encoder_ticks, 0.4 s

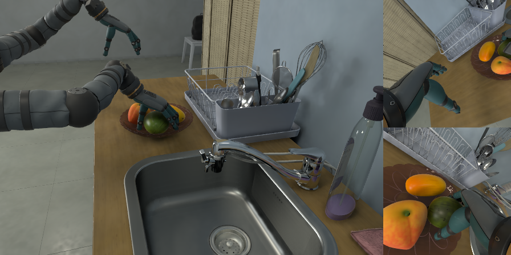R joints 84 0 -88 74 -135 85 -96, 532 79 180, 3 0 -100, 99 -15 3, 96, tips 15 -11 123, 21 102 125, 4 104 125, -10 108 122, -28 103 103. L joints 88 73 -53 98 80 -91 21, 455 353 358, 0 0 -100, -100 0 0, 96, tips 15 12 123, 21 -106 124, 4 -106 125, -13 -107 122, -28 -104 102. Torso joints 661. Camera 399 -733 615, 26 84 -47, 96 -28 2
3003,2046,1052,2892,509,3020,959,96,15,-11,123,21,102,125,4,104,125,-10,108,122,-28,103,103,3049,2883,1447,3168,2953,1014,2291,96,15,12,123,21,-106,124,4,-106,125,-13,-107,122,-28,-104,102,661

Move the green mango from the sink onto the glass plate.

3053,2053,1085,2909,554,3064,940,96,15,-12,123,21,104,125,4,104,125,-15,109,120,-28,103,103,3049,2887,1448,3170,2955,1014,2290,96,15,12,123,21,-106,124,4,-106,125,-13,-107,122,-28,-104,102,661
